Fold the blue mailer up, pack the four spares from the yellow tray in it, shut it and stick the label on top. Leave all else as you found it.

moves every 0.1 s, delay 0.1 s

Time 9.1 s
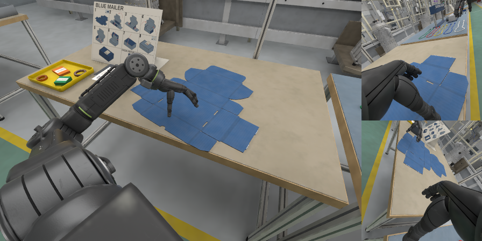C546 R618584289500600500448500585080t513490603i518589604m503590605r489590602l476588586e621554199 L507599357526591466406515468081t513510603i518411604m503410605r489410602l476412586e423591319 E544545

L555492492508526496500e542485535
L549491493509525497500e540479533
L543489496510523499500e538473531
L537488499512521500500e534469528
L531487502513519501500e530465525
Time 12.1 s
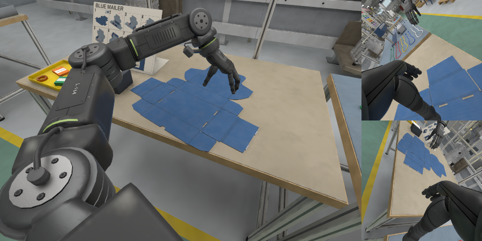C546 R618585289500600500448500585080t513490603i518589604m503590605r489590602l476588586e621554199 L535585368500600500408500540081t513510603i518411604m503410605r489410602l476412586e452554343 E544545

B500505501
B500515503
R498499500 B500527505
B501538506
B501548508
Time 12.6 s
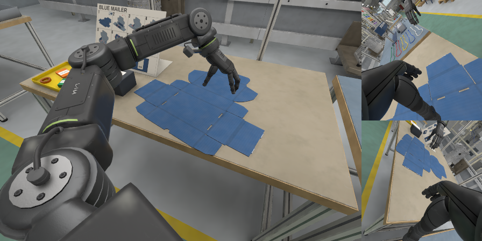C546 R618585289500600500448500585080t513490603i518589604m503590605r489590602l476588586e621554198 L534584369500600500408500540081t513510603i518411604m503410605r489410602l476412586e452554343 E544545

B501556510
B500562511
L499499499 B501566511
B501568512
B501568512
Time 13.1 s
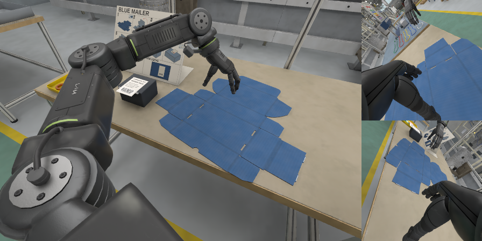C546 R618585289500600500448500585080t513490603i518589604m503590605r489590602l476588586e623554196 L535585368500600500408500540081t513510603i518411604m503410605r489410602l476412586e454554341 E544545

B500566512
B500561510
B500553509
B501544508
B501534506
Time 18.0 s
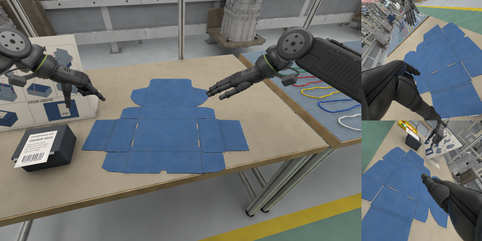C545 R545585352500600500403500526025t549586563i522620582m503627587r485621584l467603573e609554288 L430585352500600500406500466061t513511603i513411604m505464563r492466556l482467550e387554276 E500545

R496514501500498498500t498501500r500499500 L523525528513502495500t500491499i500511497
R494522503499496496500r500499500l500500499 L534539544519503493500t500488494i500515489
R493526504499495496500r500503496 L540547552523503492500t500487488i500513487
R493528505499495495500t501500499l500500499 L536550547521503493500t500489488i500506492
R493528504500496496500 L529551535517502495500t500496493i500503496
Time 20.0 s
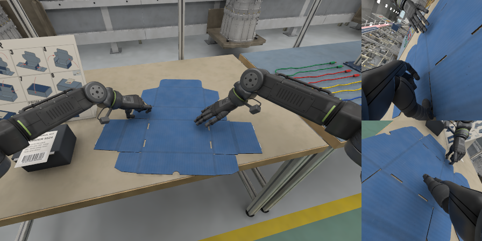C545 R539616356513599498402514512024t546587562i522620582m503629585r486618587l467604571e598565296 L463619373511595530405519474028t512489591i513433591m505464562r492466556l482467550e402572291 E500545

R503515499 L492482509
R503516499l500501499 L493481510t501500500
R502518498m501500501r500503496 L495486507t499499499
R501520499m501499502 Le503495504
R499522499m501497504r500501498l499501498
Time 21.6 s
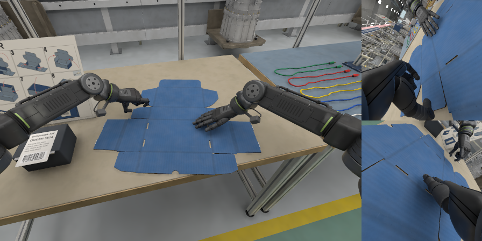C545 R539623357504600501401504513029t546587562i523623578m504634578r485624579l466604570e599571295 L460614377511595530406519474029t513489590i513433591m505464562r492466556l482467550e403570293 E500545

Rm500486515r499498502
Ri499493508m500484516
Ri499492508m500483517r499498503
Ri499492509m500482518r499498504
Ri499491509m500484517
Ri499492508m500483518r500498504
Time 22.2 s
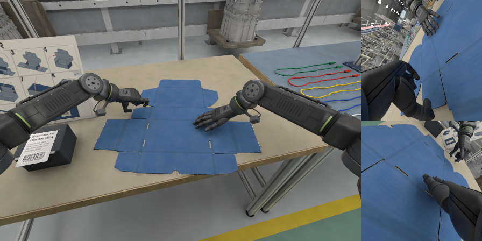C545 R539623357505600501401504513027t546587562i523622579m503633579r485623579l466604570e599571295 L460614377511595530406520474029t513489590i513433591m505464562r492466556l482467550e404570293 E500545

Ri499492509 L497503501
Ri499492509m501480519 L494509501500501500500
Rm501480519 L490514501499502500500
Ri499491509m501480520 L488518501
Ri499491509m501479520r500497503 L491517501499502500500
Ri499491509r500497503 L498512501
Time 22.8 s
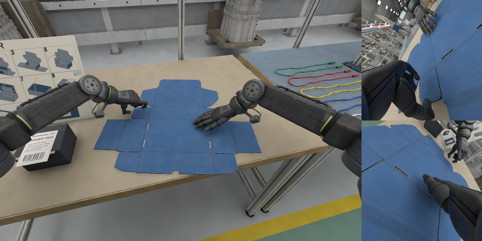C545 R539623357504600501401504513027t546587562i523621580m504632580r485623580l466604570e599571295 L458617377512595529405519475029t513489590i513433591m505464562r492466556l482467550e404572293 E500545

Rm500480520r500497504 L504508501
Rm500479520r500498503 L508505500
L509503500
Rm501479520r500497504 L509502500
Ri499491509 L507501501501501497500
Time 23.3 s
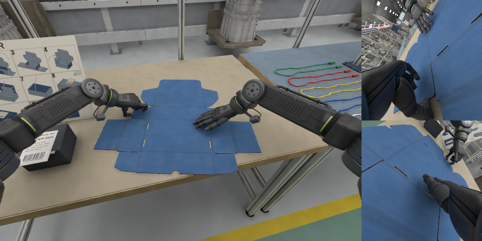C545 R538623358504600501401504513026t546587562i523621581m503632581r485622581l466604570e599571295 L459620378512595529405519476028t512489590i513433591m505464562r492466556l482467550e405574294 E500545

Rm501478520 L506500501503502492500
Rr500498502 L504498500504503487500t502498500
Ri499492508m501478520r500498503 L503495500505504484500
Rm501477520r500498502 L503491500504504484500t502496499
Ri499493507 L504486500504503487500
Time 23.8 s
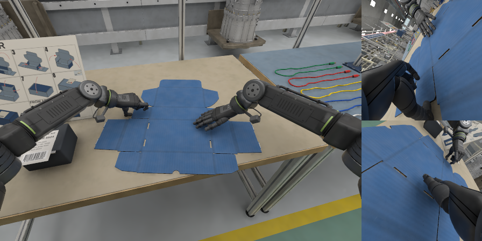C545 R539622358504600502401504513025t546587562i522620582m504631583r485621583l466604570e600571295 L460619377522592531407529479031t512492592i513433591m505464562r492466556l482467550e405577293 E500545

Rm501476520 L507482500502502491500t502495498
L511479500t502494498e498493501
Ri499494507m501475520r500498501 L516479501t502493497
Ri499494506m501474521 L521480501t503493497
Rr500499500 L525482501t503493497
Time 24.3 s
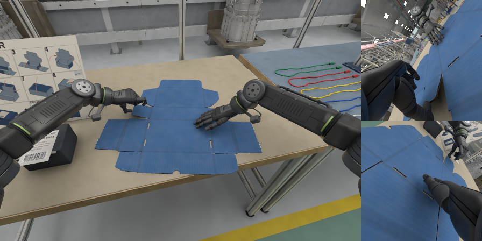C545 R539622358504600502401504513025t546587562i522619583m504630584r485620583l466604570e600571295 L461612377533588534410540483031t511491591i513433591m505464562r492466556l482467550e404577291 E500545

Ri499495505m501474521 L528485501t503496498
Rm501473520r501500500 L532489501
Rm502473520r501501500 L536493501t504500500
Ri500496504m502473521 L536493501t502502500
Ri499496504 L536497499t501503501
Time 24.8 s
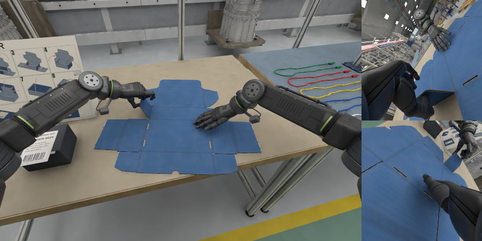C545 R538623358503600501401503513025t546587562i522619583m504630584r485621582l466604570e599571295 L471606377533588533410540483024t515484589i513433591m505464562r492466556l482467550e406575294 E500545

Ri499496503m501472522r500499501 L537503499e514499510
Ri499496503m501471522 L537510499t500503501e515501510
Ri499496503 L534517500t499502500
Ri499496502 L529523500t499502500
Ri499497501 L524527500t498501500
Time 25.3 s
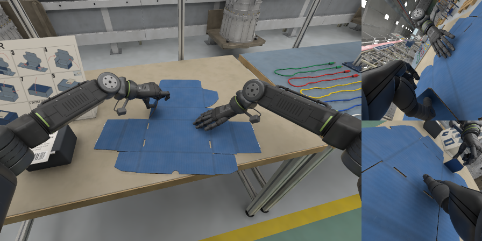C545 R538623358504600501401503513025t546587562i523619583m504630583r485621582l466604570e599571295 L484607376533588533410540483028t515488590i513433591m505464562r492466556l482467550e411574297 E500545

Ri499497501m501471522 L518528500
Rm501471522 L512524500t499501500
Ri499500500m501471522 L507516501
Ri499500500m501472523r500499502 L503508501
Ri499500500m501472523
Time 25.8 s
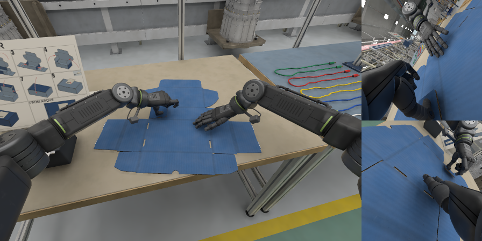C545 R538623358504600501401504513026t546587562i523620580m504631582r485622581l466604570e599571295 L491615376533588533410540483029t513489591i513433591m505464562r492466556l482467550e416579299 E500545

Ri499497504m501472523
Rm501471523r500499501
Ri499496505r500499502
Ri499498503 L500494496500500501500
Ri499498503m501471523r500499501 L499479488499500502500
R500512498i499497504r500498502 L497466479498499503500e476470495
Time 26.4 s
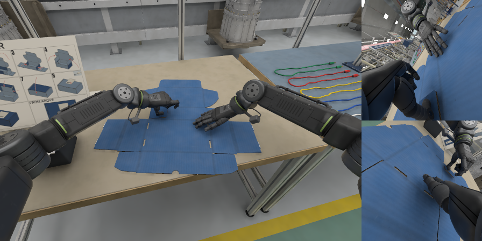C545 R538623358504600502401504513026t546587562i522621580m504632582r485623581l466604570e599571295 L492616376533588534410540483029t512489591i513433591m505464562r492466556l482467550e416579299 E500545

R499505498i499496505 L492459472497499504500e470461492
R496496498r500498502e490486510 L486461467496499504500
R494487498r500499500 L481465463495499504500t500499500
R493479498m501472520r500500499 L474473460493500504500
R494472498i500501498m501476517r500502497 L468483458492500503500
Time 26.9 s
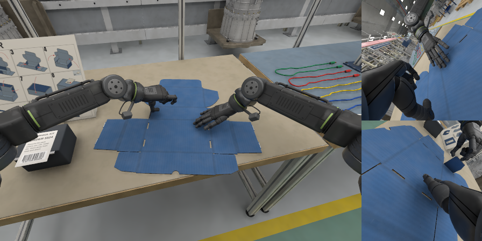C545 R537620357507600500401507513022t546587562i522617585m504626588r485618586l466604570e599569295 L488602365528591531408535480029t513489591i513433591m505464562r492466556l482467550e405566294 E500545

R495472488i501503497m501479513 L464491457491500503500
R495480471i501503496m500493505r500503496 L461496456491500502500
R494490455500501497500m500515491 L459498456490500502500
R493499445500502498500m499524483e525496481 L459500457490500502500
R494508450e522499482 L460502458490501502500
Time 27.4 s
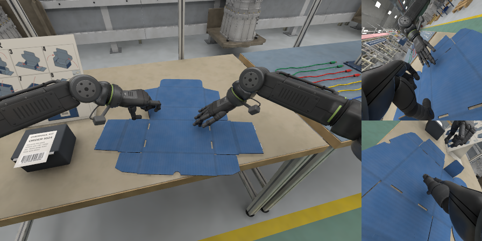C545 R535612350513599499402513513014t546587562i522620582m504607603r486618586l466604570e601563294 L475598349525594522407530476028t513489591i513433591m505464562r492466556l482467550e391561282 E500545

R495518462m499511490e514505487 L461505460490501503500
R498525477m500505495e508508492 L464510463491500503500
R501526488m500503497 L469517468492500504500
R502523495 L475524474493500505500
R502521498 L481529480493500506500
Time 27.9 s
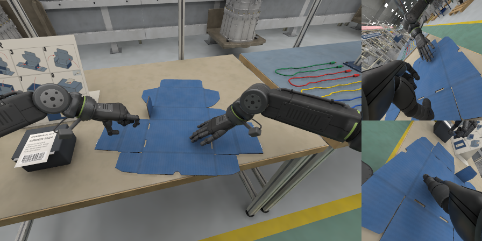C545 R534618337514599499402514514024t546587562i522620581m504629586r486619586l466604570e607565289 L461600334521597511407524473028t513489591i513433591m505464562r492466556l482467550e382561268 E500545

R501521499m501500500 L487532486494500507500
R500523499499500499500r500502498 L492535492495500507500e501502502
R498522499i500501500m501497504r499501498 L495530496497500506500e502501504
R498519499i500498503m500495507 L497520499e502500504
Rr499498501 Le501503501
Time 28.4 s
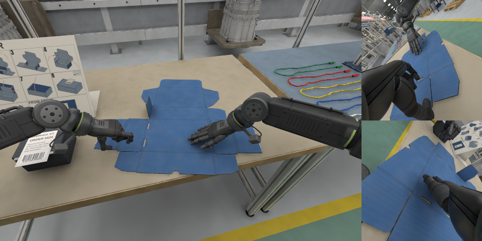C545 R534623338508600501402508515030t546587562i523624577m504636576r485625578l466604570e608568288 L455612329514599504405514472028t513489591i513433591m505464562r492466556l482467550e381562266 E500545

Ri500496505m500492511
Rm501491512r499497503
Ri500495506m501490513r499496503
Ri500495507m501488514r499496504
Ri500494508m501487516r499495504 L500507501
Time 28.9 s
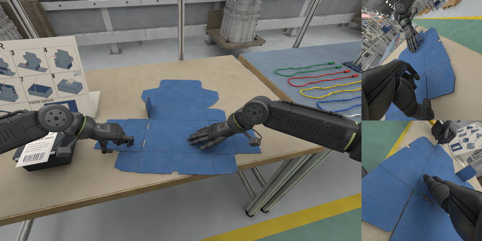C545 R533624338506600501401505515030t546587562i523625576m504636575r485626576l466604570e608569288 L454615329512599504405512472028t513489591i513433591m505464562r492466556l482467550e381563267 E500545

Ri500493509m501485517r499493507 L501517501500501500500
Ri500491510m501483519 L503522501
Ri500491511m501482519r500493508 L505519501
Ri500491510m501482519 L507512501
Ri500491510m501481519r500494508 L509505501
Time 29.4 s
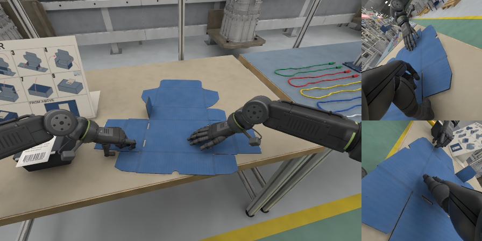C545 R533624338505600501401505515029t546587562i523623578m504634578r485623578l466604570e609569288 L455620329512599503405512472028t513489591i513433591m505464562r492466556l482467550e382565268 E500545

Ri500490511m501480520 L509503500
Ri500490511m501480520r500494507 L510503500t500501500
Ri500490511m501479520r500494507 L508502500500500497500t501501500
Ri500490510m501480520r500494507 L506500500502500491500
Ri500490510m501479520r500496505 L504498500503500486500
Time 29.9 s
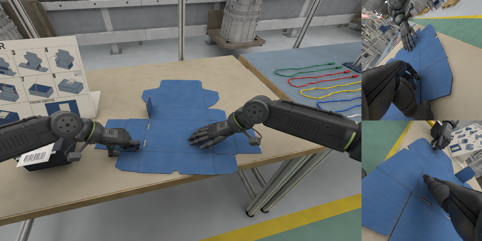C545 R533623338505600501401504515027t546587562i522621580m503632580r485622581l466604570e609569288 L458621330512599504405512472030t511490591i513433591m505464562r492466556l482467550e383566270 E500545

R503516499m501479520r500495506 L503496500504500483500t503498500
Ri500491509m501478521r500494506 L502492500504500484500t504497499
Rm501477521 L503486501504500488500t504496499
L506481501502500492500t504495498
Ri500491508m501476521r500494506 L511478500t504494498e498493499
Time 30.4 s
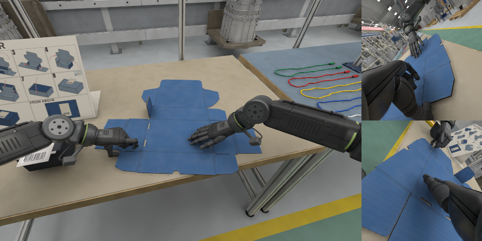C545 R533623338504600502401504515026t546587562i523620582m503632582r485621582l466604570e609569288 L459618329529595508408530474032t511492592i513433591m505464562r492466556l482467550e381568265 E500545

Rm501475521 L516478500e500491504
Rm501475521r500494506 L521479500500500498500t504493498
L524481500t503495498
Rm501474522 L522482500t499501500
Rm501473522 L525484500t498503501
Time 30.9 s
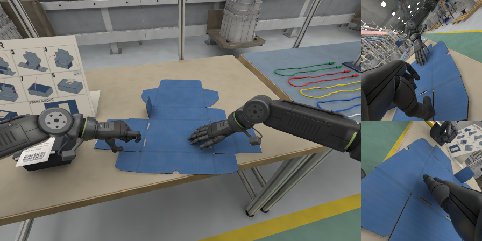C545 R533623338504600502401503515026t546587562i523620582m504632582r485621582l466604570e609569288 L464610329533594509409534474025t515486590i513433591m505464562r492466556l482467550e381565266 E500545

Rr500495506 L529487500t498503501
Rm501472523 L534491500
Rr500496505 L536497499
Rm501471523 L537503499
Ri499492508r500495505 L537510499
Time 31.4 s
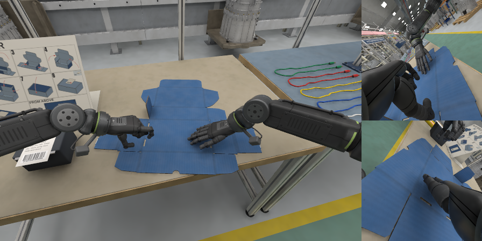C545 R533623338504600502401504515026t546587562i523620582m504632582r485621582l466604570e609569288 L475605329533594509410534474028t513489591i513433591m505464562r492466556l482467550e384564273 E500545

Rr500494506 L534517500
Rr500495505 L530523500e516505521
Ri499492509r500496504 L524526500
Rm501470523 L518527500
Ri499492508 L512523500
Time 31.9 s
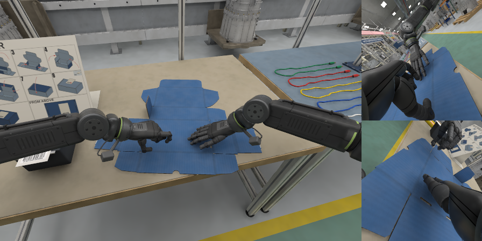C545 R533623338504600502401504515026t546587562i522620582m504631582r485621582l466604570e609569288 L487611328533594509410534474028t513489591i513433591m505464562r492466556l482467550e390566281 E500545

Ri500493507 L507516501
L503508501
hold
hold
Rr500497503
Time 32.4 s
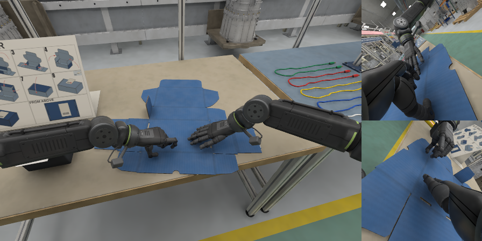C545 R533623338504600502401503515026t546587562i523620582m504631583r485621583l466604570e609569288 L490617328533594509410534474028t513489591i513433591m505464562r492466556l482467550e393568283 E500545

Rm502470523
hold
Ri499493506
L502500501
hold
Ri499493507
Rm501470523
Rr500498503
hold
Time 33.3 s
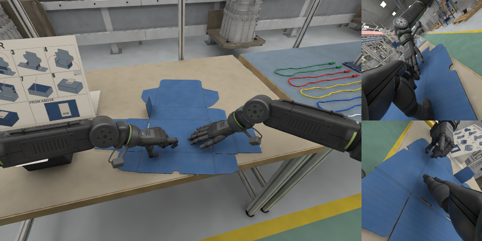C545 R533623338504600502401503515026t546587562i523620582m504631583r485621582l466604570e609569288 L491617328533594509410534474028t513489591i513433591m505464562r492466556l482467550e393568284 E500545

hold
L499477501499500503500
Rr500498502 L495455501499500505500
L480444502498500507500
L462450502498500507500
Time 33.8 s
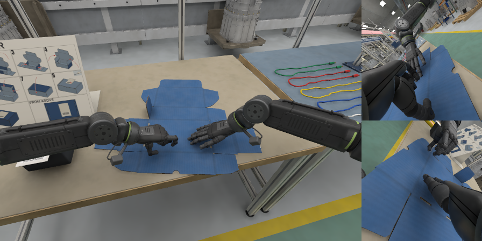C545 R533623338504600502401503515026t546587562i523620582m504631582r485622582l466604570e609569288 L490612328531595509409533474028t513489591i513433591m505464562r492466556l482467550e392565284 E500545

Rr500498501 L444467503498500506500e474483467
Rr500498502 L432483503498500505500e472489460
Rr500497502 L428501503498500506500
Rr500497503 L430518503497500507500
L445539503497500509500
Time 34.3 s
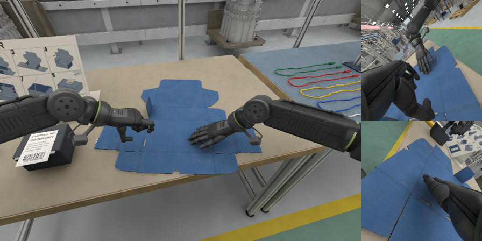C545 R533622338504600502401503515026t546587562i522620581m504631582r485622582l466604570e609569288 L471599329524597507407525473028t513489591i513433591m505464562r492466556l482467550e384559273 E500545

Rr500497503 L461553503496500511500
Rr500497504 L479547501
L490530501498500507500
hold
Rr500498503
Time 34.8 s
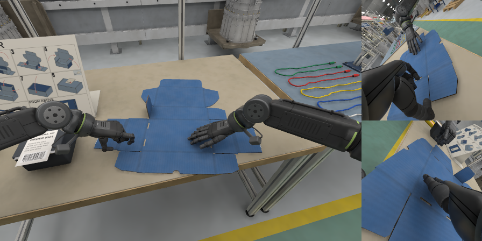C545 R533622338504600502401504515026t546587562i522620582m504631582r485621582l466604570e609569288 L455613329513599504405514472028t513489591i513433591m505464562r492466556l482467550e381562267 E500545

hold
hold
Rr501496504 L502512501
Rr501495504 L503522500
Ri499493507r500496504 L506523500
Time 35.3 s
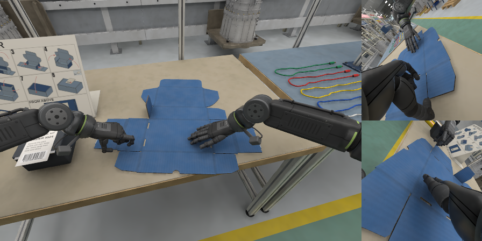C545 R533622338504600502401504515026t546587562i522620582m504631582r485622582l466604570e609569288 L455615329511599504405512472028t513489591i513433591m505464562r492466556l482467550e381562268 E500545

Rr500498502 L508517500
L510508500
L510504500
L510503500e503498506
L509502501500500498500
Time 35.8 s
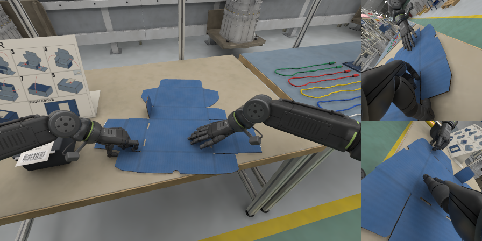C545 R533622338504600502401504515026t546587562i522620582m503631582r485622582l466604570e609569288 L458620329511599504405512472028t513489591i513433591m505464562r492466556l482467550e383564270 E500545

Ri500494507 L507501501501500494500
L505500500502500488500
Rm502470523 L504497500504500485500
Rr501498502 L503494501504500483500t502497499
Ri500493507 L504489501504500486500t503496499
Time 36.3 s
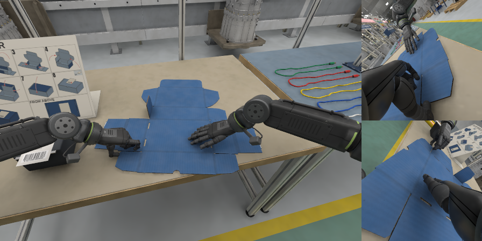C545 R533622338504600502401504515026t546587562i522620582m503631583r485621582l466604570e609569288 L460619329519598506406520473031t511492591i513433591m505464562r492466556l482467550e382565269 E500545

L505483501503500489500
L509480501t503495498
Rr500498502 L513479500t503494498
Ri500495506 L518479500t503494498
L522480500t503494498
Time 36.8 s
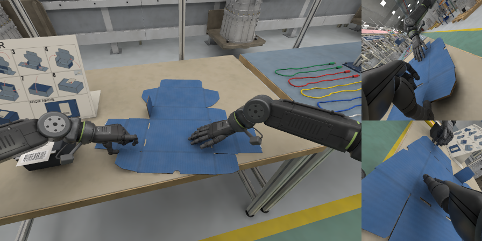C545 R533622338504600502401504515025t546587562i523620582m504631583r485621582l466604570e610569288 L461613329532594510409533474030t512491591i513433591m505464562r492466556l482467550e381565265 E500545

Ri499494507r501498503 L527483500
Ri500495505 L531486500
Rr501498502 L535491500e509497518
Ri500492508r501499502 L535492501e510496519
Ri499494506 L535494500e511494521
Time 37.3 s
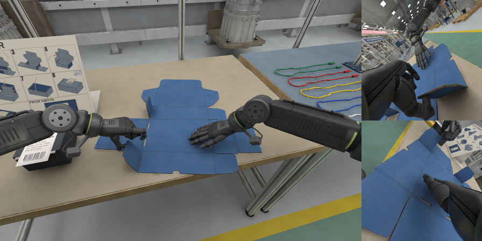C545 R533623338504600502401503515026t546587562i523621581m504632582r486622582l466604570e609569288 L469606329532594509409533474025t515485589i513433591m505464562r492466556l482467550e382564269 E500545

Rm501470523r500498503 L537499499t499501500
Ri499494505r500496504 L538506499t499502501
Ri499495505r500495505 L536513500t499503501
Rr500496504 L532520500t499503501
Ri499494506m501471523r499498501 L527525500
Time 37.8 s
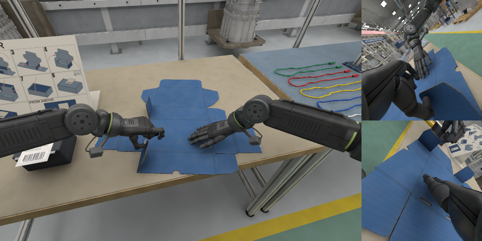C545 R533623338504600502401504515026t546587562i523620581m504632582r486622582l466604570e609569288 L483606328532594509410534474026t514487590i513433591m505464562r492466556l482467550e388563278 E500545

Rr499498502 L521527500t499502500
L515527500
Rr500497503 L509519500
Ri499494507r500497503 L505512500
hold
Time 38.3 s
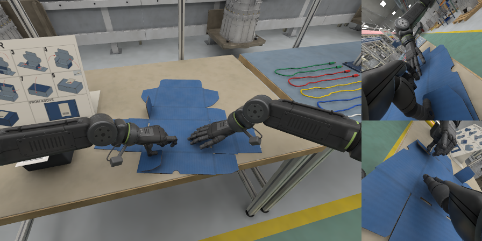C545 R533623338504600502401504515026t546587562i522620581m504632582r485622581l466604570e609569288 L491615328532594509410534474029t513489591i513433591m505464562r492466556l482467550e393566284 E500545

Rr500497504
hold
Ri500494506
Rr500497503 L501499503
L500481512499500502500t501500500e504488506
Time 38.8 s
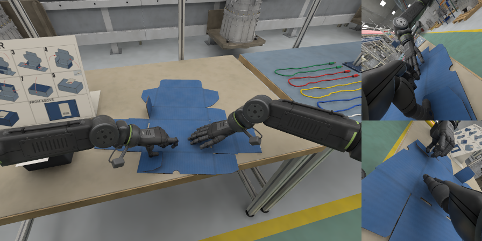C545 R533623338504600502401504515026t546587562i522621581m503632582r485622582l466604570e609569288 L491616328532594510410534474029t512489590i513433591m505464562r492466556l482467550e393566284 E500545

L498460523498500504500e505478509
L485448531497499505500t501500500
L470449534495499506500
Rr500497504 L451464533494498505500
L437479530493498504500
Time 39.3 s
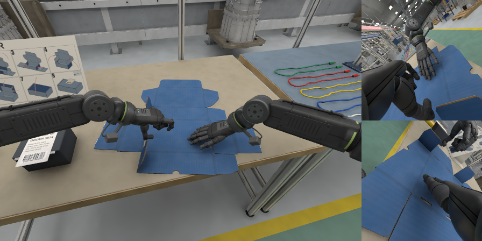C545 R533623338504600502401504515026t546587562i523621581m504632582r485622581l466604570e609569288 L486602337527596506408527472029t514489591i513433591m505464562r492466556l482467550e394560286 E500545

L427491527493497503500t499500500e484498481
Rr500497503 L423497525493497502500
Rr500497504 L422500525493497502500
L422503524492497503500
Rr500497503 L423508524492497504500
